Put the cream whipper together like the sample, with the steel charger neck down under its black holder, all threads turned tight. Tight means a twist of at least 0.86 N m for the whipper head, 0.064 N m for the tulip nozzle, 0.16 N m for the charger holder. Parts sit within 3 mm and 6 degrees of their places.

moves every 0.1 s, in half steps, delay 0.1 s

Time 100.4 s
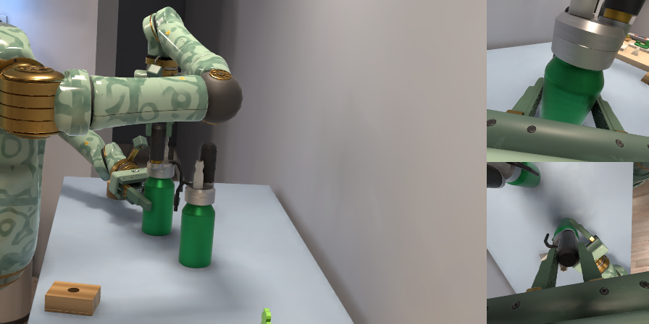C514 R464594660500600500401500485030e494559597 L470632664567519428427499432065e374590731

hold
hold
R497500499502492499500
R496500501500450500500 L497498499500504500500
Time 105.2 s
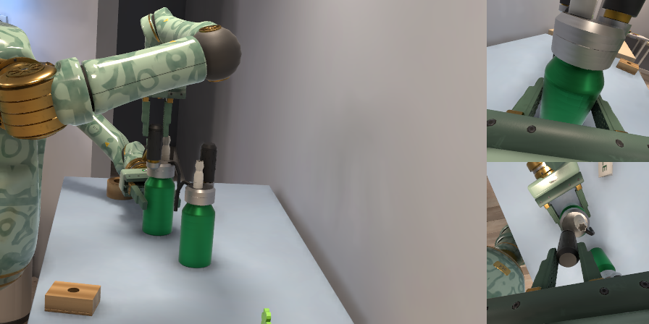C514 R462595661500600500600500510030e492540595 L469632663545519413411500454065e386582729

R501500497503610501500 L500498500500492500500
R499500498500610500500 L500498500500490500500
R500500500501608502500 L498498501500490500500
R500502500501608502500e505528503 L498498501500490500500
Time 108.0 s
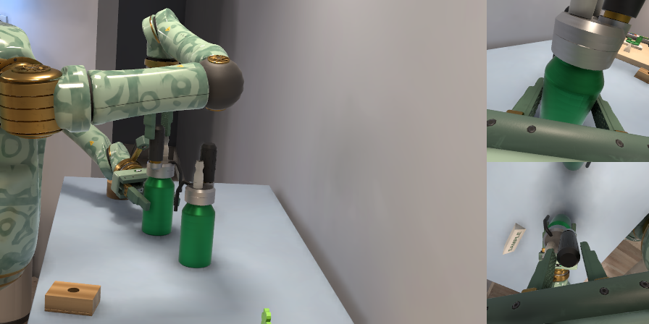C514 R463595660500600500442500418038e494553596 L470632664561519423422500437065e377587731

R497498499500384500500 L497498499500510500500
R496498499502384499500e499484496 L499498498500510500500
R496498501502384499500 L499498498500510500500
R498500501499384498500 L499498498500510500500
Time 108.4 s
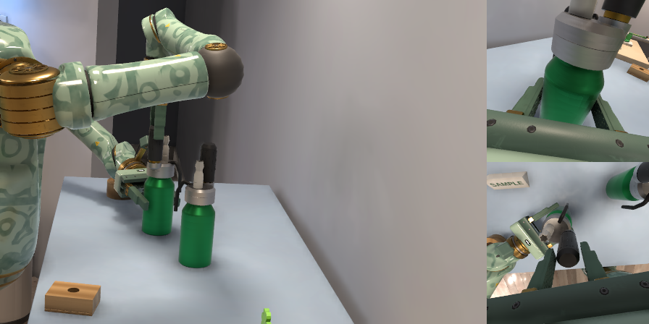C514 R463595661500600500539501408038e494548595 L469632664554519418417500445065e381585731

R498498501499384498500 L497498499500510500500e520486496
R496498501500384500500 L497498497500510500500
R496500499500384500500 L497498497500510500500
R496498499499382498500 L497498499500510500500
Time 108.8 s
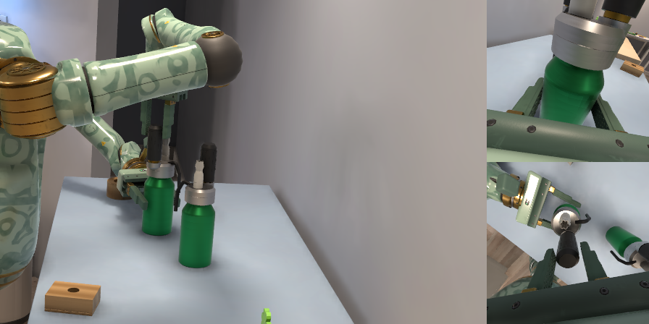C514 R462595661500600500596500473038e493543595 L469632664548519414413500452065e384582730

R496498501499382498500 L497498499500510500500
R496498501500384500500 L499500498500510500500
R498498501500384500500e498494501 L499500498500510500500
R497500499500384500500 L499498498500510500500
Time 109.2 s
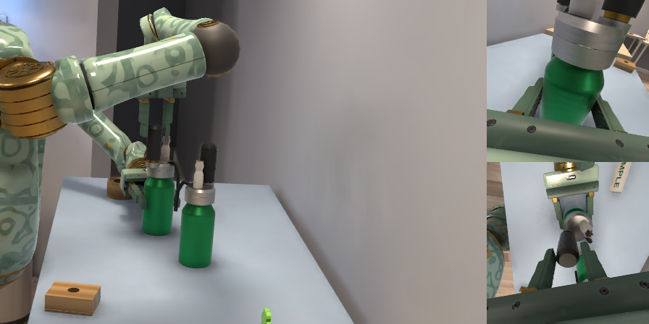C514 R462595661500600500587500549038e491538595 L469632663541519411409500458065e388582728

R497500499500384500500 L497500499500510500500
R498498501499384498500 L497500497500512500500
R496498501499384498500 L497500499502512499500
R496498501500384500500 L499500498502510499500
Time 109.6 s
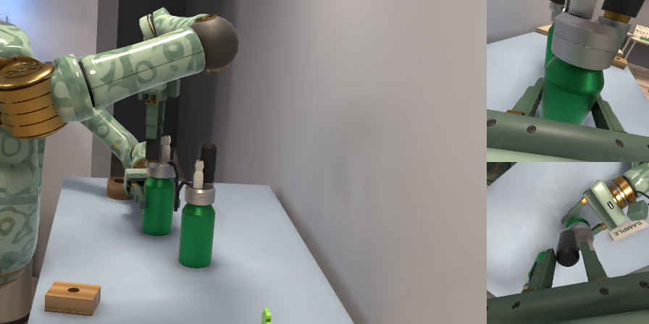C514 R462595662500600500516500599038e490536595 L468632663534519408406500466065e391581727

R498500501500382500500 L499500498500510500500
R498498501499384498500 L497500499500510500500
R498498501499384498500 L497500499500510500500
R498500501500392500484 L497500499500508500500
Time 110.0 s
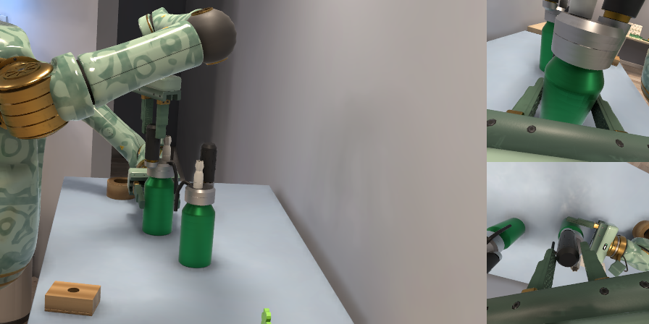C514 R461595662500600500425500566038e489533595 L468632663525519405403500474065e394581725

R498498501500432500500 L499500498502506499500
hold
hold
R499498498500508500500
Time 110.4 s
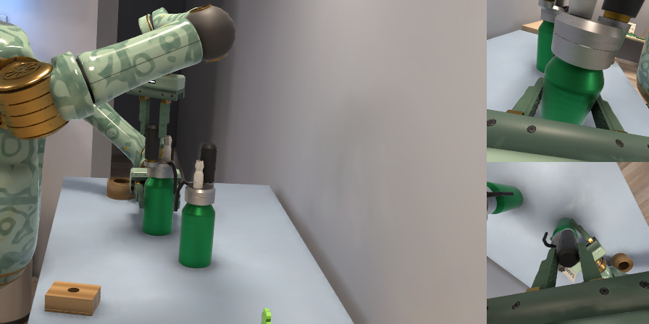C514 R461595662500600500405500530030e489532595 L468632663522519404402500478065e396581723

R499498498500546500500 L500500500500496500500
R499498498500588500500 L502500499500492500500
R499498498501606502500 L502500499502490499500
R501498497501608502500e508516498 L502500499502488499500
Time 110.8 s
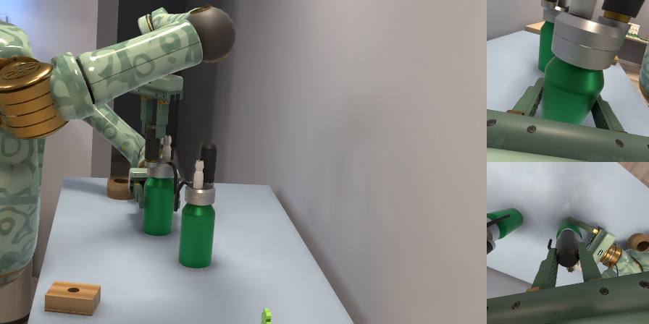C514 R461595662500600500428500569030e489532595 L468632663525519405403500474065e395581724

R501498497501608502500 L502500499500488500500
R501500497501608502500 L502500499500490500500
R499500498503608501500 L500500500502490499500
R501500497503610501500 L500500500502490499500
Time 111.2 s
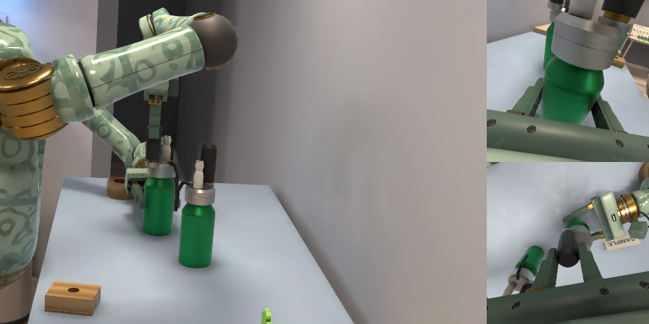C514 R461595662500600500502500600030e490535595 L468632663533519407406500467065e392582726

R502500499503610501500 L502500499500490500500
R502500499503610501500 L502500499500490500500
R502500499503608501500 L502500499500490500500
R502500499502608499500 L502500499500490500500e491496505
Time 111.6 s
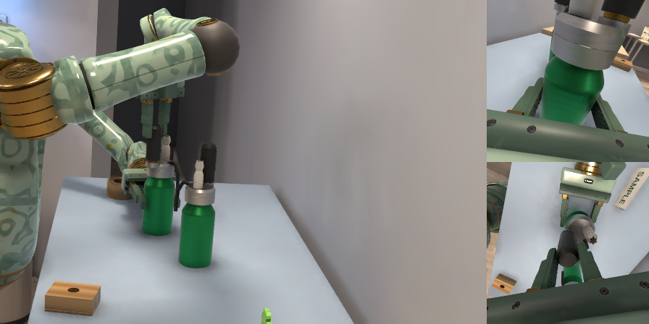C514 R462595661500600500576500565030e491538595 L469632663540519410409500460065e388582728

R502500499502608499500 L500498500502490499500e492492507
R501500497500608500500 L499498498502490499500
R501500497500610500500e506522500 L499498498500492500500
R502500499502610499500 L499498498500492500500
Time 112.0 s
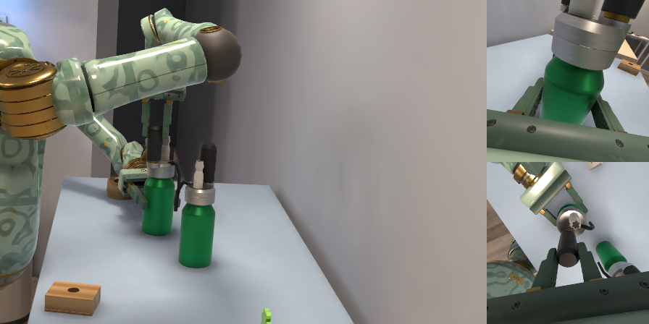C514 R462595661500600500599500487030e492541595 L469632664547519414412500453065e386582729

R502500499503608501500 L500498500500490500500
R502500499501608502500 L500498500502490499500
R500500500501608502500 L500498500502490499500
R500500500503608501500 L500498500502490499500
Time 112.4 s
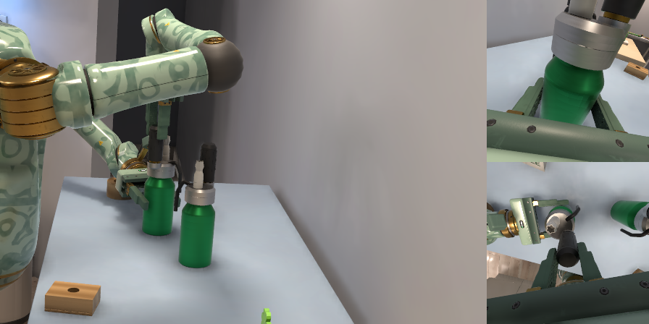C514 R463595661500600500565500424030e493545595 L469632664552519417415499447065e383583730

R500500500502608499500 L499498498500490500500
R502500499503610501500e503528503 L499498498500492500500
R502500499503610501500 L500498500500492500500
R502500499503608501500 L500498500500490500500
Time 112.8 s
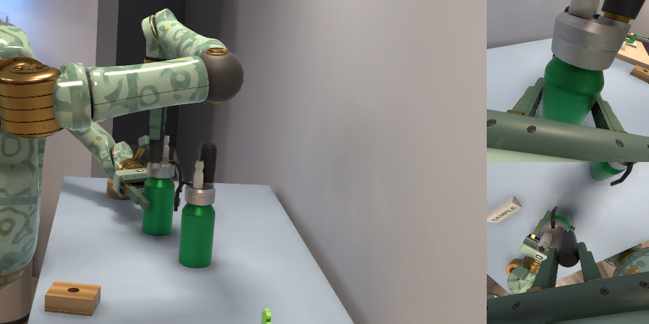C514 R463595661500600500487500401030e494550596 L469632664558519421419499441065e380585731

R500500500503608501500 L499498498500490500500
R502500499502608499500 L500498500500490500500
R502500499500608500500 L500498500500490500500
R500500500500600500500 L498498501500492500500
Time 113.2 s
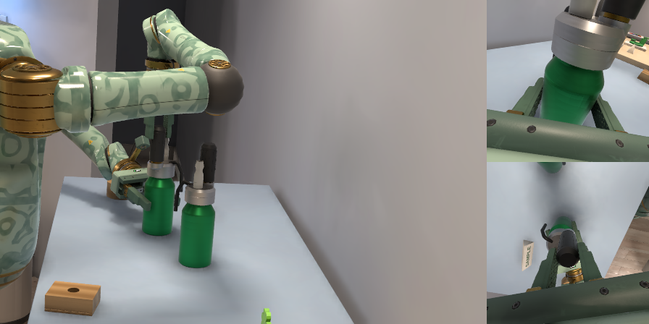C514 R464595660500600500412500452030e494555596 L470632664564519426425499434065e377587731

R500500500502562499500e499524504 L497498499
R500500500502522499500 L497498499502498499500
hold
hold
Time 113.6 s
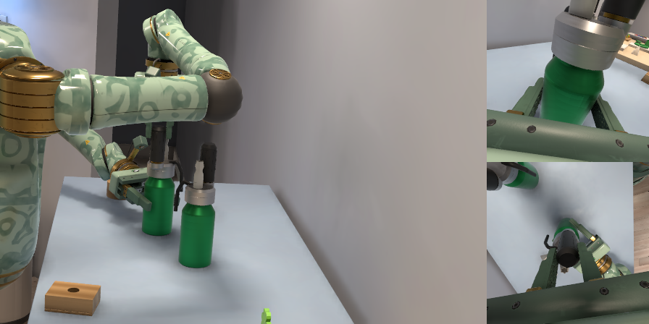C514 R464595660500600500401500489030e494559597 L470632664567519428427499432065e375588731

R500500500500498500510
R500500500500498500508
hold
R497500499502500499500
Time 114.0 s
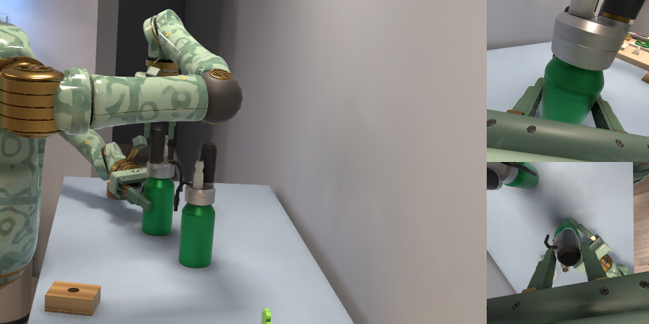C514 R464595660500600500401500489038e494559597 L470632664567520428427500432065e375589731

R497500499502492499500
R497498499500450500500 L499498498500504500500
R498498501499404498500 L497498499500510500500
R496498501499386498500 L497498499500510500500
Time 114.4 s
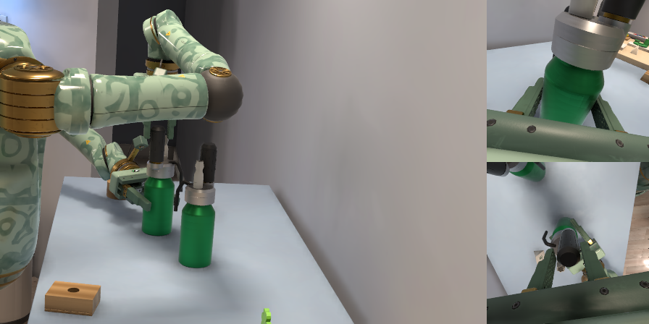C514 R464595660500600500404500473038e494558597 L470632664566519427426500433065e375588731

R496498499500384500500 L497498499500510500500
R496498499500384500500 L497498499500510500500
R497498499499384498500 L499498498500510500500
R498498501499384498500 L499498498500510500500
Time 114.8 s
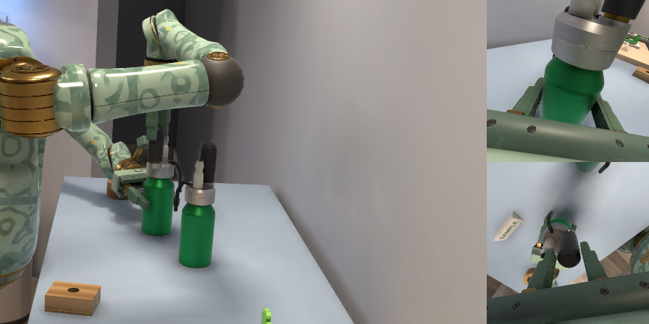C514 R463595661500600500461500408038e494552596 L469632664560519422421500439065e378585731

R496498501500384500500 L499498498500510500500
R496498499500384500500e497484499 L499498498500510500500
R497498499499384498500 L499498498500510500500
R498500501499382498500 L499498498500510500500
